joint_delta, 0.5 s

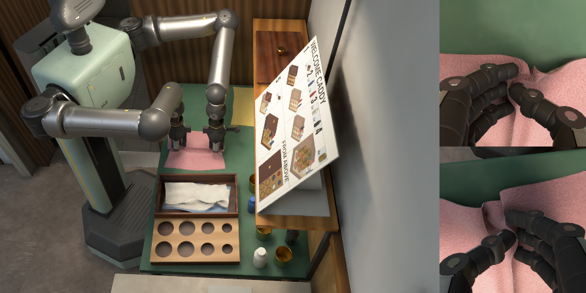R joints 97 -12 -111 108 -65 1 95, 306 108 823, -2 1 -100, -39 92 2, 0, tips 0 -6 142, 23 2 143, 0 11 146, -23 6 144. L joints 101 34 -121 114 -65 -1 -79, 453 171 822, -1 1 -100, 40 -91 -2, 0, tips 0 5 142, 23 -4 144, 0 -12 146, -23 -4 144. Torso joints 701. Base. Camera 908 -696 2065, -28 55 -78, 89 45 0

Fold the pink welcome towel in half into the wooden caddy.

R519507526514484520509500t500511494i500498500m500490496r500498499 L520508512515483517508500t500490495i500502500m500512497r500504499 B500500500
